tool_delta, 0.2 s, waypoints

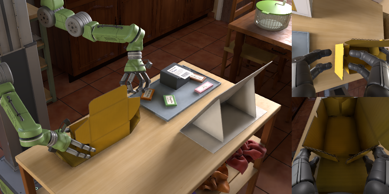R -248 1037 1100, 55 65 53, 70 0 -72, 126, tips 18 -77 145, 18 82 142, -18 71 147, -18 -69 147. L -20 910 1284, 5 86 -51, -68 -34 -65, 39, tips 18 28 131, 18 -28 131, -18 -28 130, -18 28 130. Base. Camera 1068, 1 59 81, 100 -3 0

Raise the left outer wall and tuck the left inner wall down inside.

R500500500t500502501i500497502m500500500r500501500 L500482512486508493501t500500500i500500500m500500500r500500500 B500500500
